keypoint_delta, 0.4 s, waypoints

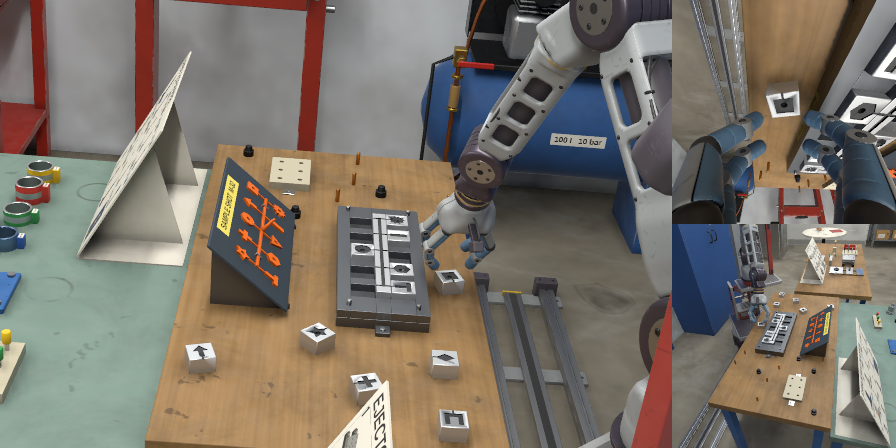R 272 905 1671, -7 91 40, -98 0 -18, 45, tips 19 -30 147, 18 30 147, -18 30 146, -18 -30 147. Base. Camera 967, 4 46 89, 100 -8 0

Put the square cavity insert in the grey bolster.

R499529497506498502497499502t500500500i500500500m500499500r500500500 B500500500
